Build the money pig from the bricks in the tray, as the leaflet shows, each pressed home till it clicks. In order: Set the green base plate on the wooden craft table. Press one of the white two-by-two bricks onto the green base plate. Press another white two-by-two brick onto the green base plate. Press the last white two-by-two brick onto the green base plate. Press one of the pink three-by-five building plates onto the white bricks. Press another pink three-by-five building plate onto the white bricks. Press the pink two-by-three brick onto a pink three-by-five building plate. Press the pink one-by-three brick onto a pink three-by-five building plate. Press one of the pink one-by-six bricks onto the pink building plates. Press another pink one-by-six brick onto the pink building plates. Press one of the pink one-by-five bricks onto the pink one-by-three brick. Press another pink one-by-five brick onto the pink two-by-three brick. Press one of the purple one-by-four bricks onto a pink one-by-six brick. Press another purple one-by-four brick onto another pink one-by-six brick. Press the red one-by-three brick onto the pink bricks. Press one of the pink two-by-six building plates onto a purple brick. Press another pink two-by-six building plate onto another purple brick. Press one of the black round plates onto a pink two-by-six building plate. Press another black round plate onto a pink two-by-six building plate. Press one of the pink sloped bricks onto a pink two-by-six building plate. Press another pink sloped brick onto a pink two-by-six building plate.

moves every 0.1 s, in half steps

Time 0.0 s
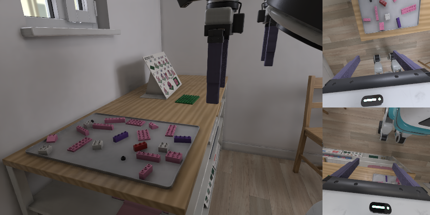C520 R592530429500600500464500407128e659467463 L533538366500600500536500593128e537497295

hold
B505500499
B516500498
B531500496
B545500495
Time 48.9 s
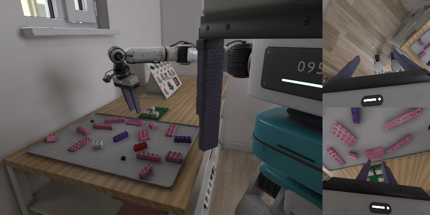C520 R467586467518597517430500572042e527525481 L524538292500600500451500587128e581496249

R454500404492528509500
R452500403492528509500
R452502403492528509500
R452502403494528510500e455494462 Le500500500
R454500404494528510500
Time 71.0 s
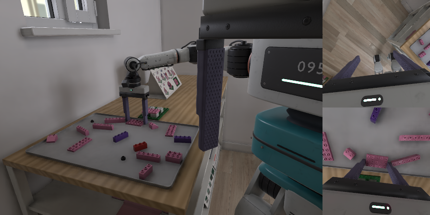C520 R469600467500600500408500538080e541525487 L524538292500600500451500587128e581496249

hold
R500500500500500500490
R500500500500500500490
R500500500500500500490
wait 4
R500486500
R500468500
R500456500
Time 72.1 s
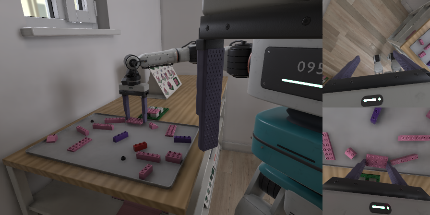C520 R469596467500600500408500538079e542525487 L524538292500600500451500587128e581496249

R502454504e501506503
R515462522e516506505
R527472546e531506506
R537482561
R542490571500498500500
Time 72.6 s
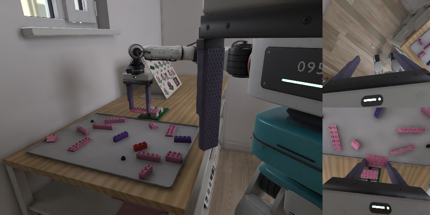C520 R473587474500600500408500538079e548526489 L524538292500600500452500587128e581496249

R545498574
R545504574
R541508568e542508503
R536508558501498498500
R529512549
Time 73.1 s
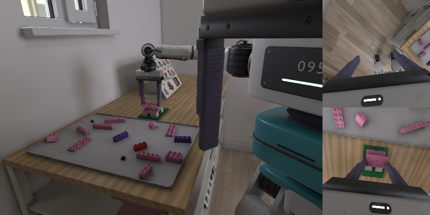C520 R486588495500600500407500537079e561527490 L524538292500600500452500587128e581496249

R524514539502498501500
R515512525
R508510514
R503508506
hold
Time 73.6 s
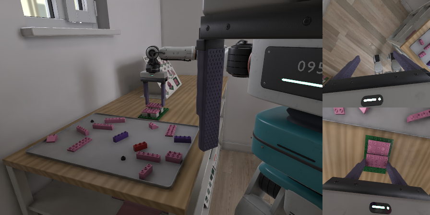C520 R490591501499600501407499536079e565527491 L524538292500600500451500587128e581496249

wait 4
R498498499
hold
hold
hold
R500506500
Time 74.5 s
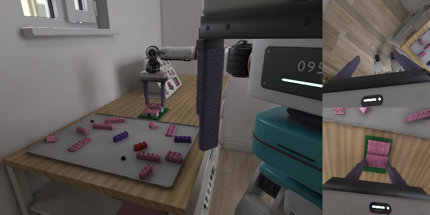C520 R490591501499600501407499536079e565527491 L524538292500600500451500587128e581496249

R502510501
R502510501
R500508500
hold
R499504497
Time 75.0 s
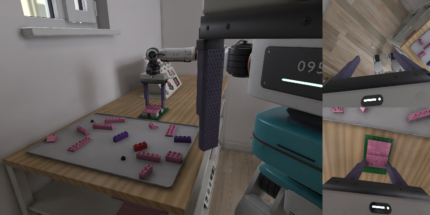C520 R490593501499600501407499536079e565527491 L524538292500600500451500587128e581496249

R501518498
R500528500
R500528500
R500522500499500497500
R502514501
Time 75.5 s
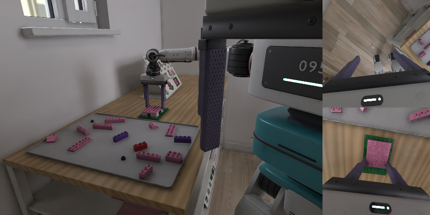C520 R490594501499600501407499536079e565527491 L524538291500600500452500587128e581496249

R502506501
R500504500e500506500
hold
hold
hold
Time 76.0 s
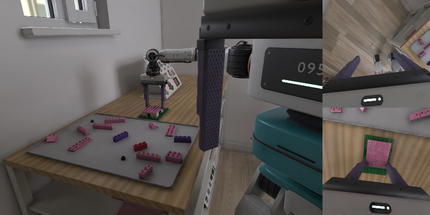C520 R490594501499600501407499536079e565527491 L524538292500600500451500587128e581496249

R500500500500500500500
hold
hold
hold
R500500500500500500514
R500500500500500500507
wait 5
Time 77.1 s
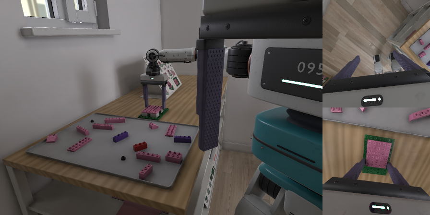C520 R490594501499600501407499536086e565527491 L524538292500600500451500587128e581496249

R500488500
R500474500
R496468486500508500500
R492472470498518499500
R484478447500526500500
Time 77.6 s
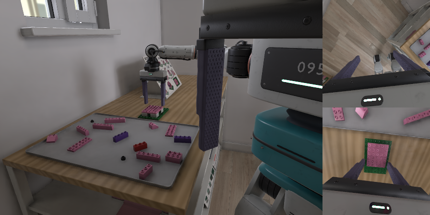C520 R489589499499600501408499540086e564526491 L524538292500600500451500587128e581496249

R478484427501534498500e473500498
R479490409500538500500e469504498
R479494397500538500500e467504497
R484498391498538499500e461502496
R490500390497538501500e462500494
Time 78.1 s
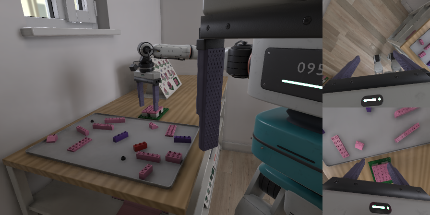C520 R483585472500600501429499571086e556526490 L524538292500600500451500587128e581496249

R497502390497538501500e462498494
R501502390498538499500e456496493
R509502389500538500500e453500489
R515502391499540502500
R523500393497540501500
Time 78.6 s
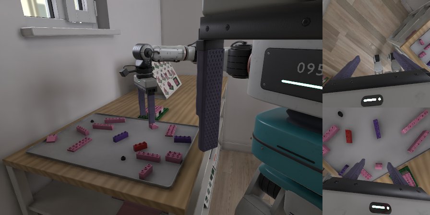C520 R484586442500600501459499591086e543526487 L524538292500600500451500587128e581497249

R529500394498538499500
R535502396498538499500
R540502399498538499500
R546502402497538501500
R552504403497538501500
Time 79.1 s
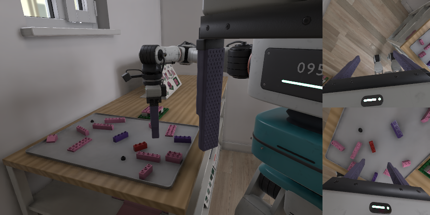C520 R494586413500600501494499600086e526525480 L524538292500600500451500587128e581497249

R553506413498540499500
R550508422498540499500
R543512437498536499500e447496456 Le500498500
R535516451498534499500
R524516467498526499500
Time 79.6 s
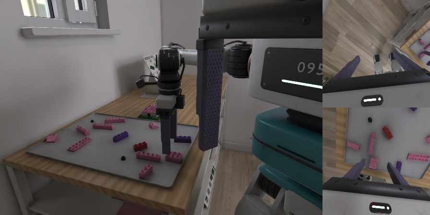C520 R507589393500600500529500596086e510525468 L524538292500600500452500587128e581496249

R515516481498518499500
R508510491
R504504498500502500500
hold
R499500502
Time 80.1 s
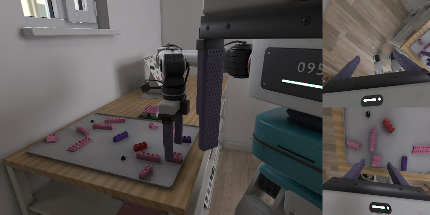C520 R509591390500600500537500593086e508526465 L524538292500600500452500587128e581496249

R497500501500500500460
R497510501500500500460
R499522502500500500460
R500526500
R500524500
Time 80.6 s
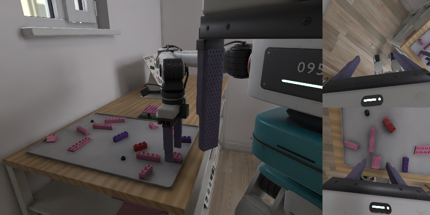C520 R508595390500600500537500593065e508527466 L524538292500600500451500587128e581496249

R500520500500500500477
R500512500
hold
hold
R498500499
hold
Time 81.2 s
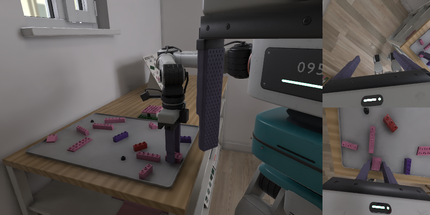C520 R508598390500600500537500593042e508528466 L524538292500600500451500587128e581496249

R500500500
hold
hold
R500500500500500500460
R500500500500500500460
R500500500500500500460
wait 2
R500500500500500500490
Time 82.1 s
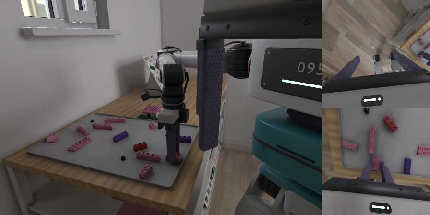C520 R508598390500600500537500593031e508528466 L524538292500600500451500587128e581496249

R500500500500500500490
R500500500500500500490
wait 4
R500476500
R499452502
R491454511
R480468526
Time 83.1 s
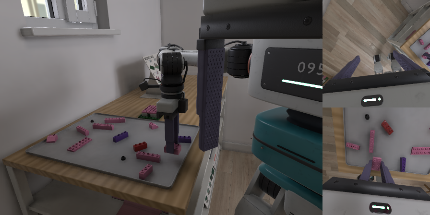C520 R507590392500600500537500593031e509526467 L524538292500600500451500587128e581496249

R468476544
R458482561
R451488576
R449492584
R451494589
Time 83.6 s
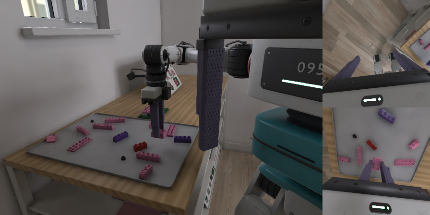C520 R495586412500600499537500593031e524525479 L524538292500600500451500587128e581496249

R453496593
R458498596e557504529
R464498597e554506527
R471498599e551504523
R475498599e548502516
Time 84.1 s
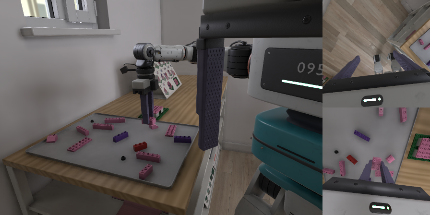C520 R485585439500600499537500593031e541526487 L524538292500600500452500587128e581496249

R481498600e547502511
R486496603e543504509
R492496602e539502509
R498498603e540502507
R503498603503498499500e535500507
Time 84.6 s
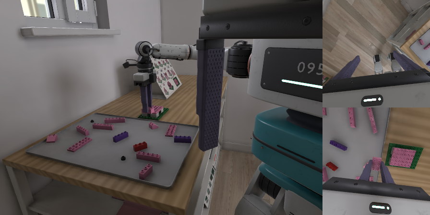C520 R483584467500600499537500593031e553526490 L524538292500600500451500587128e581496249

R508498602e532500505
R514500600e535498504
R518502601e533498503
R520504593e527502502
R520510581
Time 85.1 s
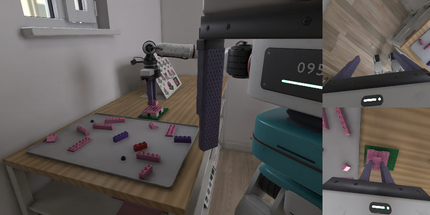C520 R488585494500600500536500593031e562526491 L524538292500600500451500587128e581496249

R518512564
R516514548
R510516534
R505514519
R502508508
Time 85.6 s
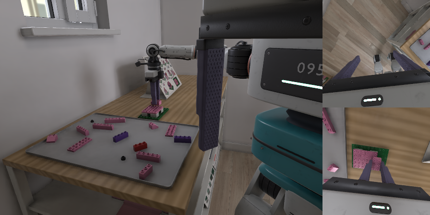C520 R491589504500600500536499593031e565526491 L524538292500600500451500587128e581496249

hold
R500500500
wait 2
R498502499
hold
R498504499
R500508500
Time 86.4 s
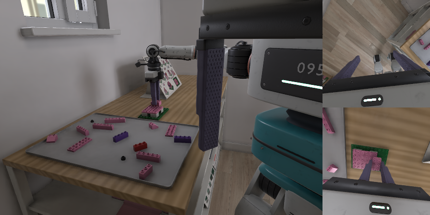C520 R491590504500600501536499593031e565526491 L524538292500600500451500587128e581496249

R500516500
R500524500
R500520500
hold
R500510500
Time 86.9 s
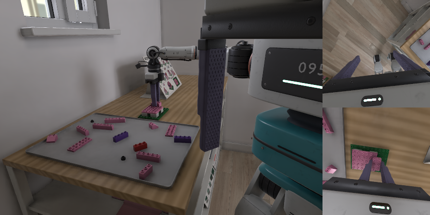C520 R491591504500600501536500593031e565526491 L524538291500600500452500587128e581496249

R500504500e503508499
hold
hold
R500500500500500500500
hold
hold
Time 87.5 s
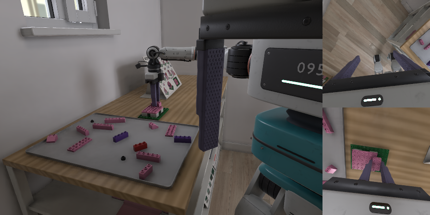C520 R491591504500600501536499593031e565527491 L524538292500600500451500587128e581496249

hold
R500500500500500500514
R500500500500500500507
hold
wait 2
R500482500
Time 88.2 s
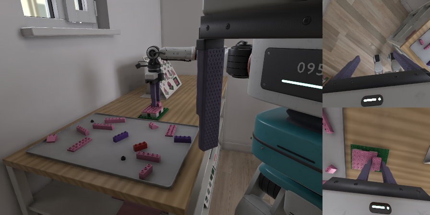C520 R491591504500600501536499593038e565527491 L524538292500600500451500587128e581496249

R501462498500498500500
R499462486500492500500
R497474468500486500500
R495482449500480500500
R494486430500476500500e495502501
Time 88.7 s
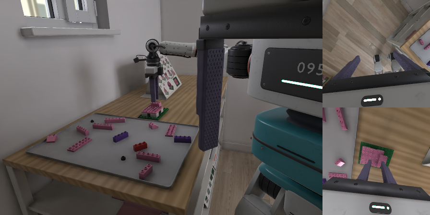C520 R490583496499600501524499597038e565525491 L524538292500600500451500587128e581496249

R493494413499472497500e489510498
R492500403498472499500
R492504398498472499500
R494506399498472499500
R494506399498472499500
